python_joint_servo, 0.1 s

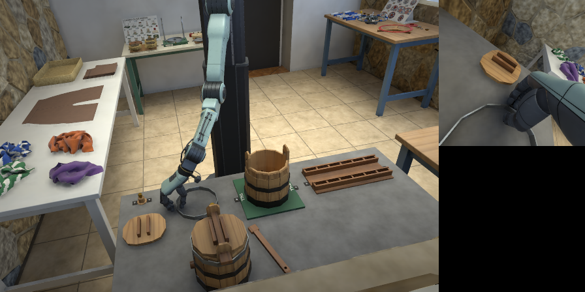R joints 13 27 50 -34 -62 78, 660 -228 12, 4 4 -100, 22 -97 -3, 22, tips 19 36 149, 27 77 150, 5 76 150, -16 77 146. Torso joints 760. Base. Camera 1584 55 935, -83 -7 -56, -3 100 -8
arm.servo_j([0.230, 0.465, 0.869, -0.601, -1.079, 1.357])
arm.gripper.move(0.022)
arm.move_thumb(0.019, 0.036, 0.149)
arm.move_index(0.027, 0.077, 0.150)
arm.move_middle(0.005, 0.076, 0.150)
arm.move_ring(-0.016, 0.077, 0.146)
torso.move(0.760)
base.move(0.000, 0.000, 0.000)

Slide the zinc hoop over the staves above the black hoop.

arm.servo_j([0.230, 0.465, 0.867, -0.600, -1.078, 1.357])
arm.gripper.move(0.017)
arm.move_thumb(0.019, 0.039, 0.149)
arm.move_index(0.027, 0.073, 0.150)
arm.move_middle(0.005, 0.073, 0.150)
arm.move_ring(-0.016, 0.074, 0.146)
